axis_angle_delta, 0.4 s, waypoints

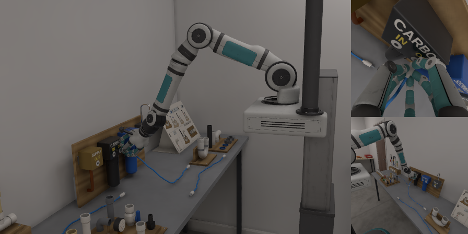R 754 60 195, 71 -11 -69, -22 -97 -7, 10, tips 0 -13 145, 21 -8 146, 7 11 146, -7 12 145, -13 -5 146. Base. Camera -102 1436 711, 39 -90 -22, -92 -39 -4

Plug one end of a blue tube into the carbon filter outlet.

position: 0.8 0.0 0.3; rotation: 0.01 -0.99 0.15 17.9; gripper: 0.0; thumb: 0.0 1.3 -0.8; index: -1.5 0.5 -0.9; middle: -1.1 -1.7 -1.3; ring: 1.0 -1.6 -1.2; little: 1.9 0.8 -1.3
base: 0.0 0.0 0.0
